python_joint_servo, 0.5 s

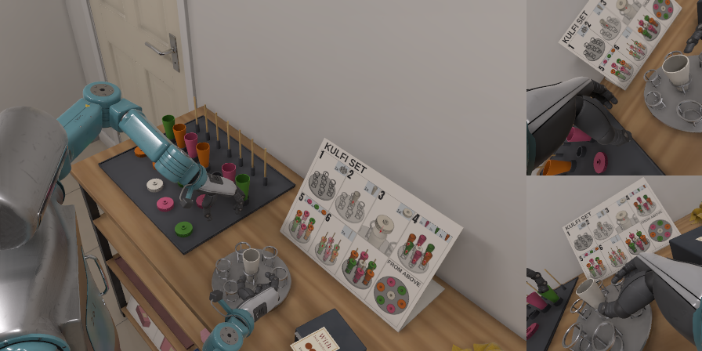R joints 49 29 -79 102 -17 -27 147, 487 66 83, 10 93 -34, 99 -11 0, 29, tips 15 16 124, 16 77 125, 6 44 74. L joints 90 64 -94 130 44 -75 78, 456 256 130, 1 2 -100, -100 -9 -1, 59, tips 15 -10 124, 21 -84 125, 4 -85 126. Torso joints 337. Base. Camera 275 -646 1083, 23 71 -67, 95 -30 1
right.servo_j([0.862, 0.509, -1.387, 1.777, -0.288, -0.480, 2.570])
right.gripper.move(0.029)
right.move_thumb(0.015, 0.016, 0.124)
right.move_index(0.016, 0.077, 0.125)
right.move_middle(0.006, 0.044, 0.074)
left.servo_j([1.565, 1.118, -1.648, 2.271, 0.773, -1.317, 1.367])
left.gripper.move(0.059)
left.move_thumb(0.015, -0.010, 0.124)
left.move_index(0.021, -0.084, 0.125)
left.move_middle(0.004, -0.085, 0.126)
torso.move(0.337)
base.move(0.000, 0.000, 0.000)

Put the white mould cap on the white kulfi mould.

right.servo_j([0.861, 0.508, -1.386, 1.776, -0.289, -0.480, 2.570])
right.move_thumb(0.015, 0.017, 0.124)
left.servo_j([1.478, 1.534, -1.690, 2.293, 0.752, -0.985, 1.113])
left.gripper.move(0.060)
left.move_middle(0.004, -0.084, 0.126)
